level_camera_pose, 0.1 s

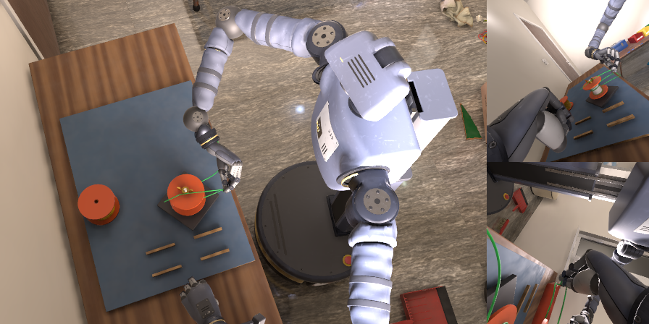R -32 1434 480, -8 46 -88, 100 -2 -9, 0, tips 17 44 125, 25 50 126, 7 47 126, -10 43 56, -22 42 51. L -100 1373 189, -24 87 44, 42 50 -76, 0, tips 21 -45 81, 17 -48 124, 6 -43 75, -10 -40 66, -23 -38 60. Base. Camera 2355, 1 93 36, 100 -1 0
R492859370492546412600498491000t500500500i500500500m500500500r500500500l500500500 L475843297476587544542550424000t500500500i500500500m500500500r500500500l500500500 B500500500

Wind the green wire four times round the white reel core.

R492859372494544410600503494000t498512496i497491497m499495497l501499500 Lt500499500
